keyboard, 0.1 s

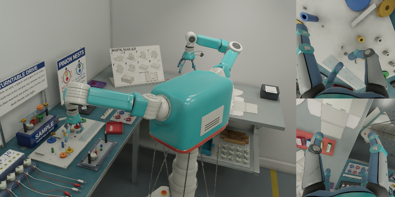R 292 682 1756, -2 100 0, -71 -1 -70, 126, tips 0 -73 123, 72 0 123, 0 72 123, -72 0 123. L -366 898 1275, 0 100 0, -97 0 23, 20, tips 0 16 111, 96 0 108, 0 -17 111, -96 0 109. Base. Camera 925, 2 46 89, 100 -5 0

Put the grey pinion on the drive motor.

L> f6
